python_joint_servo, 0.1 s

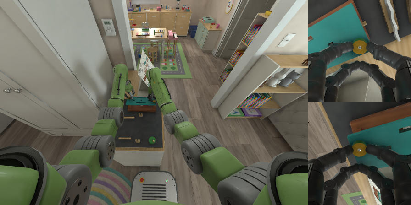R joints -21 47 8 54 129 132 77, 653 0 120, 6 -2 -100, 26 96 0, 16, tips 18 -16 146, 18 16 145, -18 3 145, -18 -6 145. L joints 2 42 18 46 48 -129 -73, 689 207 120, 6 -3 -100, 46 89 0, 17, tips 19 16 146, 18 -17 145, -18 -4 145, -18 5 145. Torso joints 732. Base. Camera 124 -8 752, 62 2 -79, 2 -100 -1
right.servo_j([-0.369, 0.821, 0.132, 0.936, 2.245, 2.308, 1.346])
right.gripper.move(0.016)
right.move_thumb(0.018, -0.016, 0.146)
right.move_index(0.018, 0.016, 0.145)
right.move_middle(-0.018, 0.003, 0.145)
right.move_ring(-0.018, -0.006, 0.145)
left.servo_j([0.041, 0.741, 0.320, 0.801, 0.843, -2.245, -1.278])
left.gripper.move(0.017)
left.move_thumb(0.019, 0.016, 0.146)
left.move_index(0.018, -0.017, 0.145)
left.move_middle(-0.018, -0.004, 0.145)
left.move_ring(-0.018, 0.005, 0.145)
torso.move(0.732)
base.move(0.000, 0.000, 0.000)

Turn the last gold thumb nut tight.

right.servo_j([-0.369, 0.834, 0.120, 0.935, 2.221, 2.324, 1.526])
right.gripper.move(0.002)
right.move_thumb(0.018, 0.013, 0.129)
right.move_index(0.018, -0.023, 0.120)
right.move_middle(-0.018, -0.035, 0.114)
right.move_ring(-0.018, 0.032, 0.117)
left.servo_j([0.041, 0.745, 0.310, 0.810, 0.869, -2.264, -1.454])
left.gripper.move(0.003)
left.move_thumb(0.018, -0.012, 0.129)
left.move_index(0.018, 0.022, 0.121)
left.move_middle(-0.018, 0.034, 0.115)
left.move_ring(-0.018, -0.032, 0.116)
